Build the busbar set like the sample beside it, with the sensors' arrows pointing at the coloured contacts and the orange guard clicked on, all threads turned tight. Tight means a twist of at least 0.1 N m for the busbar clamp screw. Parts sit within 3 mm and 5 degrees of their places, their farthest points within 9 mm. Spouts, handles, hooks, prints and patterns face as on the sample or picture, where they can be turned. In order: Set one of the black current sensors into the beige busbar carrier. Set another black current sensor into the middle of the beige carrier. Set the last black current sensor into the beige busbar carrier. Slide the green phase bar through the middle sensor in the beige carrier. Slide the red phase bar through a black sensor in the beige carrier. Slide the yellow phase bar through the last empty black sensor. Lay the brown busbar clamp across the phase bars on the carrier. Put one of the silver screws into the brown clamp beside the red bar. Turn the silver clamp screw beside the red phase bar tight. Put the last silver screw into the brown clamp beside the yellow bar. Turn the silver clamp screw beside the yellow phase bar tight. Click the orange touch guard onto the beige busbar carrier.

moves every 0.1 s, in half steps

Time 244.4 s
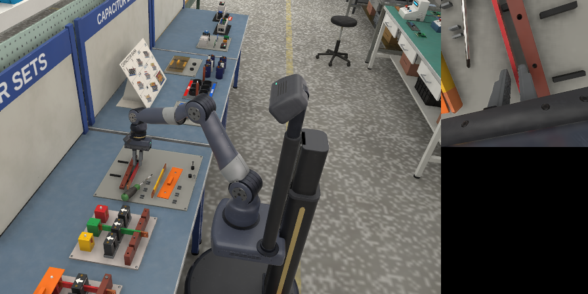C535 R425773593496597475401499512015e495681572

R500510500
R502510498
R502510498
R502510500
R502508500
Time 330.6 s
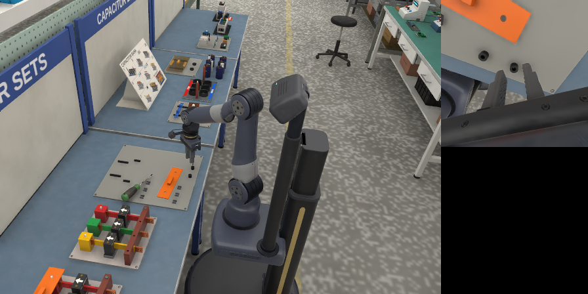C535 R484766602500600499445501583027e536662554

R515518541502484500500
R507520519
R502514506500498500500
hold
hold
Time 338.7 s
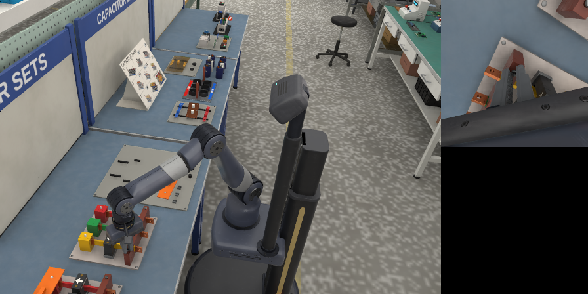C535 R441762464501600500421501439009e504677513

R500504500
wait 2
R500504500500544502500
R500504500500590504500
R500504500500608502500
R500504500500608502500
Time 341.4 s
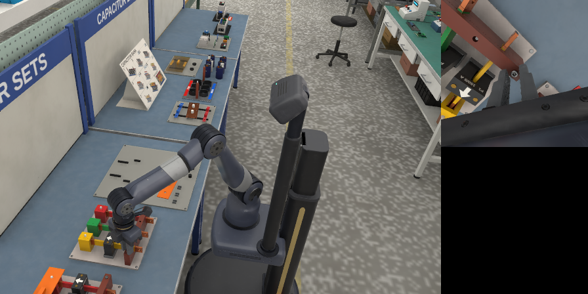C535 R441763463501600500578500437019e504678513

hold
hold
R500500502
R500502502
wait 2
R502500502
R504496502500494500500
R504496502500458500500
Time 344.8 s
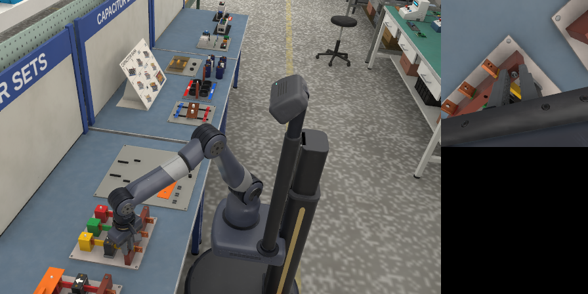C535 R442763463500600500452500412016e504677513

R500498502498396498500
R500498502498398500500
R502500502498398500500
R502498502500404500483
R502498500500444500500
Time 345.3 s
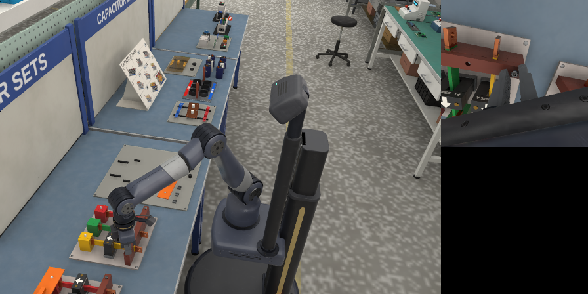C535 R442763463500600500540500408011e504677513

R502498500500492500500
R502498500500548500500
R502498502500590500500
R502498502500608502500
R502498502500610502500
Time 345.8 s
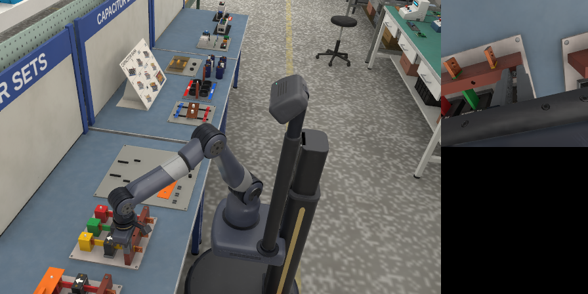C535 R442763463500600500477500403009e504677513

R502498500502612502500
R502498500502612502500
R502498500500608502500
R502498502500610502500
R502498502500610500500
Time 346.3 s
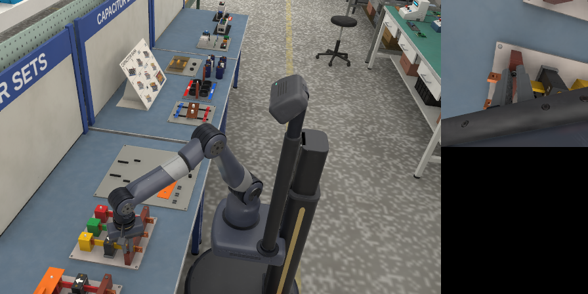C535 R442763463500600500404500470009e504677513

R502498502500610502500
R502498502502612502500
R502498500502610500500
R502498500500610502500
R502498500500610502500
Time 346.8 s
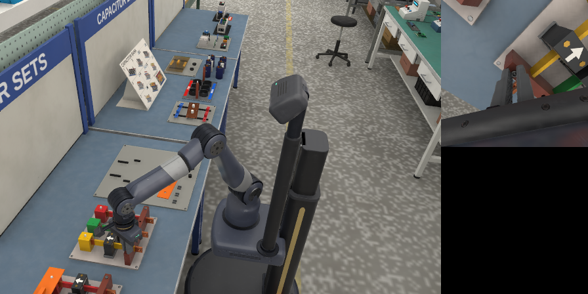C535 R441763463500600500427500568009e504677513

R502498502500610502500
R502498502500610502500
R502498502502612502500
R502498500502610502500
R502498500502608502500
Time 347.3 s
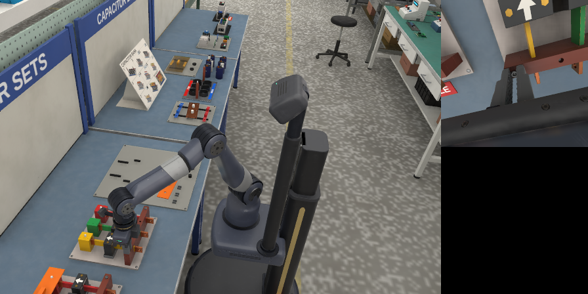C535 R441763463500600500521500598009e504677513

R502498500500610502500
R502498500500610502500
R502498500500612502500
R502498500500612502500
R502498500500610502500
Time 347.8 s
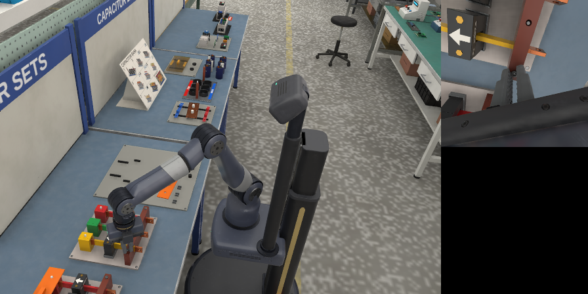C535 R441763463500600500595500531009e504677513

R502498500500610502500
R502498500500610502500
R502498500500610502500
R502498500500602502500
R502498500500564502500
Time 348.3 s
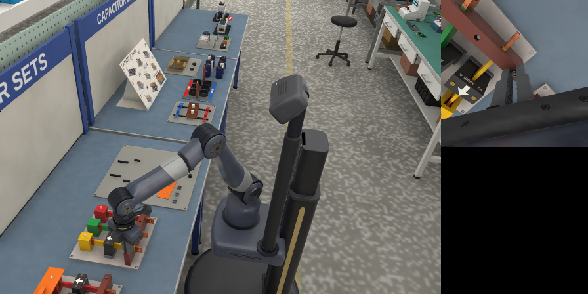C535 R442763463500600500579500439009e504677513

hold
R502496500500504500500
hold
hold
R502498500500500500510
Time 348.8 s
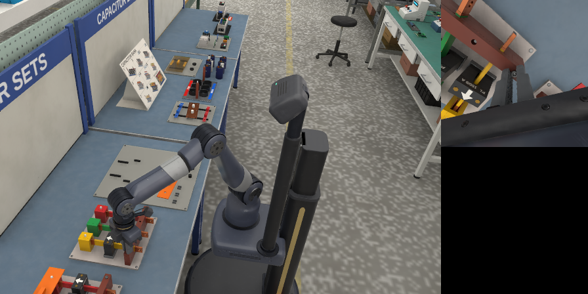C535 R442763463500600500576500435009e504677513

R502498500500492500507
R502498502498456500500
R500498502498418500500
R500498502498400500500
R502500502500396498500
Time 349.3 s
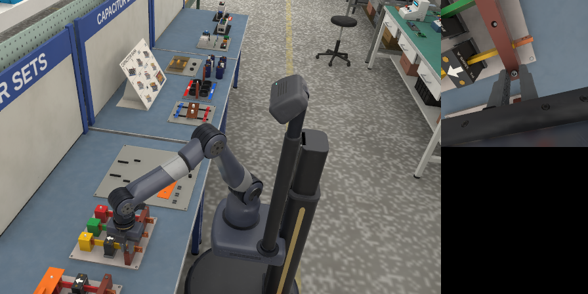C535 R442763463500600500599500490016e504677513

R502498502500396498500
R502498500498396498500
R502498502498398498500
R500498502498396500500
R500498502498396500500
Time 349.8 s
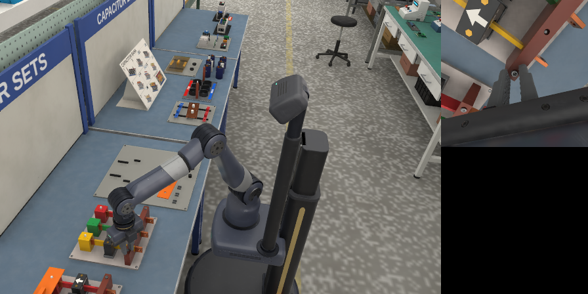C535 R441763463500600500563500577016e504677513

R502498502500396498500
R502500502500396498500
R502500500498396498500
R502498502498396500500
R500498502498396500500
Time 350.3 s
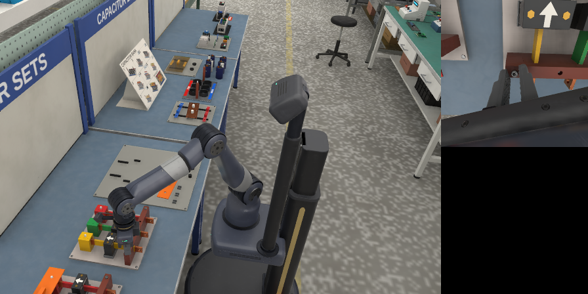C535 R442763463500600500471500596016e504677513

R502498502500396498500
R502500502500396498500
R502498500498398500500
R500498502498398500500
R500498502500396498500
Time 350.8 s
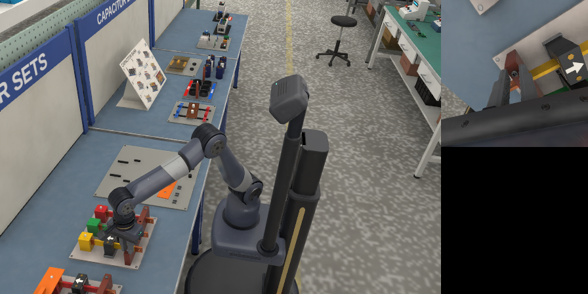C535 R441763463500600500404500530016e504677513

R502500502500396498500
R502498500498396500500
R502498500498394500500
R502498502500396498500
R502498502500396498500
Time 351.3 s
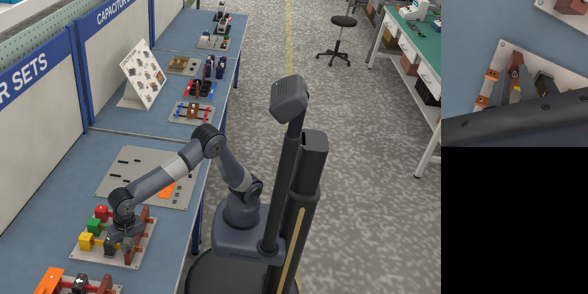C535 R442763463500600500423501436016e504677513

R500498502498396500500
R500498502498398500500
R502498502500398498500
R502500502500396498500
R502500502498396500500
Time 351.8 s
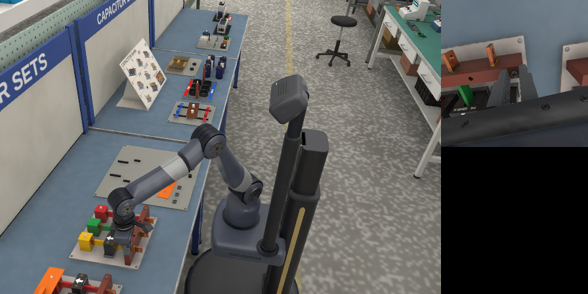C535 R442763463500600501510501400016e504677513

R502498502498404500483
R502498500500444500500
R500498500500492500500
R500498500500548500500
R500498500500590502500
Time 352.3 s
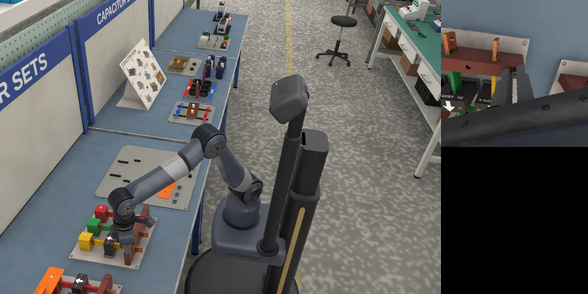C535 R442763463500600501520501402009e504677513

R500498500500608502500
R500498502500614502500
R500498502500614502500
R500498502502612502500
R500498502502612502500
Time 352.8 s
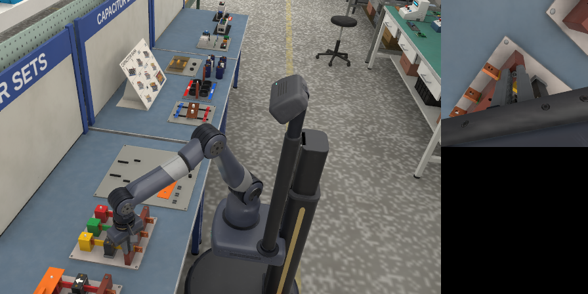C535 R442763463500600500425500434009e504677513

R500498502502610502500
R502498502502610502500
R502498502500612502500
R502498502500612502500
R502498502502610502500
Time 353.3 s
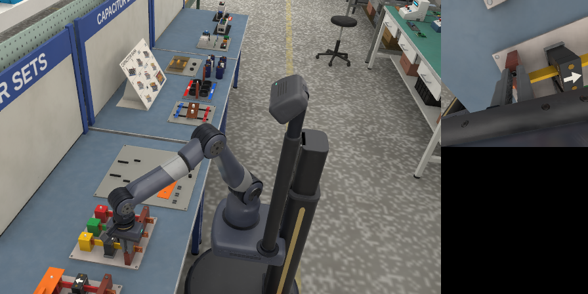C535 R441763463500600500405500532009e504677513

R502498502502608502500
R502498502502610502500
R502498502500610502500
R502498502500610502500
R502498502502610502500
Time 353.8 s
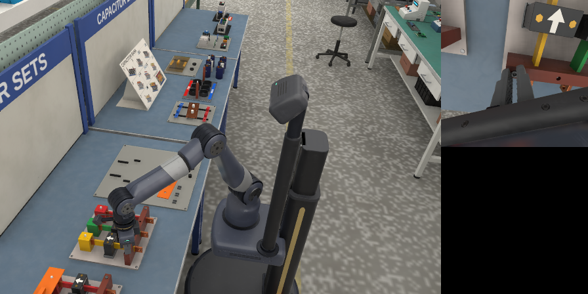C535 R441763463500600500479500598009e504677513

R502498502502612500500
R502498502500610500500
R502498500500610502500
R502498500502612502500
R502498500502610502500
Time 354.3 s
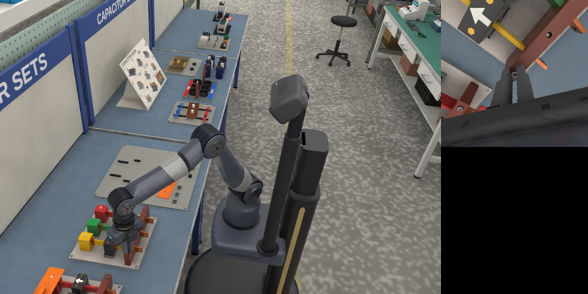C535 R441763464500600501574500567009e504677513

R502498500500610502500
R502498500500610502500
R502498500500610502500
R502498500500610502500
R502498500500610502500
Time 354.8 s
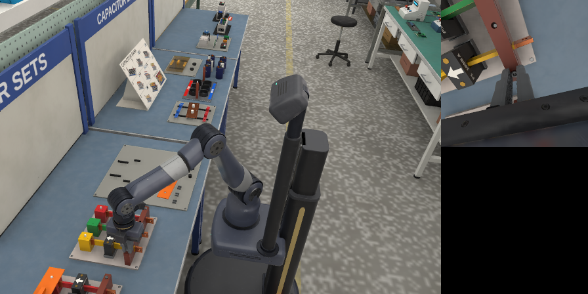C535 R442763464500600500595500470009e504677513

R502498500502602502500
R502498500502564502500
R502498500500524502500
hold
hold
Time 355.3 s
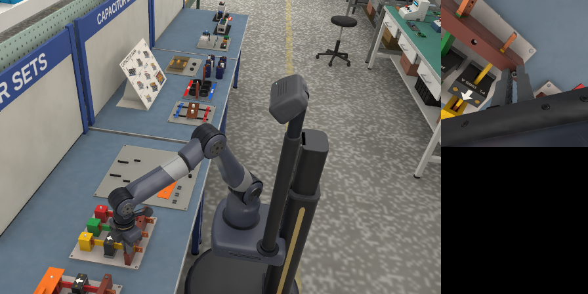C535 R442763464500600500576500436009e504677513

R500498500500498500510
R500498500500492500507
R502498500498456500500
R502498502498418500500
R502498502498400500500
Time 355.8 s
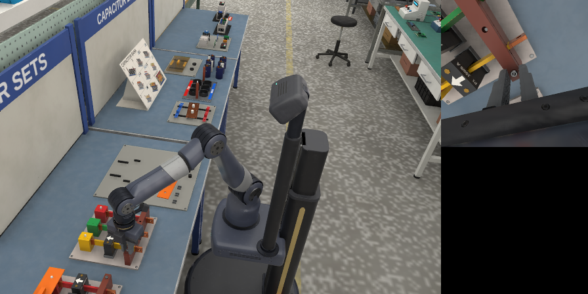C535 R442763463500600500596500472016e504677513

R500500502500398498500
R500498502500398498500
R502498502498396498500
R502498502498396498500
R502498502498394500500
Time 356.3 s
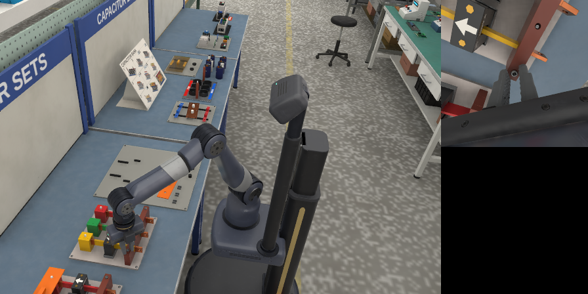C535 R442763463500600500577500564016e504677513

R502500502498396500500
R502498500500398500500
R500498500500398498500
R500498502500396498500
R500500502498396498500
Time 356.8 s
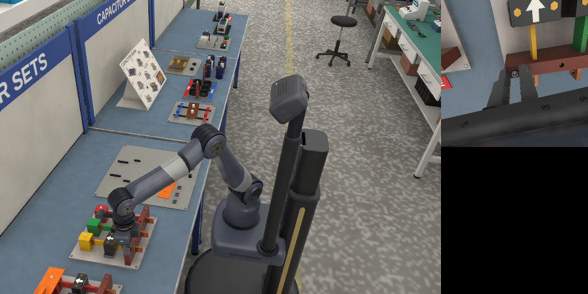C535 R441763463500600500489500599016e504677513

R502498502498396498500
R502498502500398500500
R502498502500396500500
R502498502498396498500
R502498502498396498500
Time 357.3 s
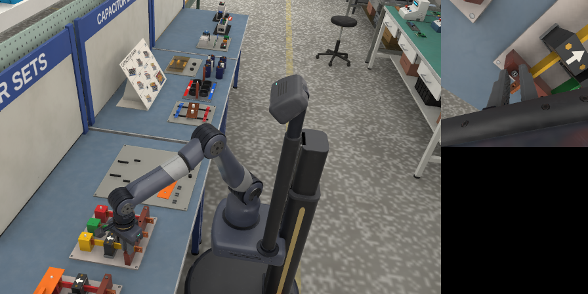C535 R442763463500600500412500547016e504677513

R502500502498394500500
R502500500500398500500
R500498500500398498500
R500498500500396498500
R500498502498396500500
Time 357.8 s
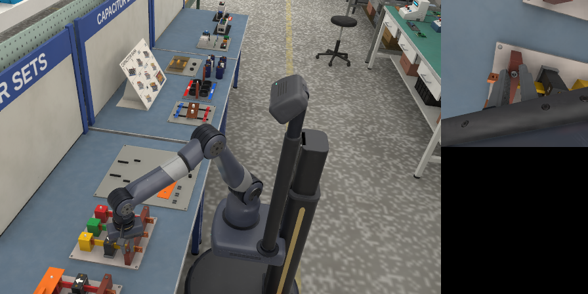C535 R441763463500600500412500453016e504677513

R502498502498396500500
R502498502500396498500
R502498502500396498500
R502500502498396498500
R502498502498396500500
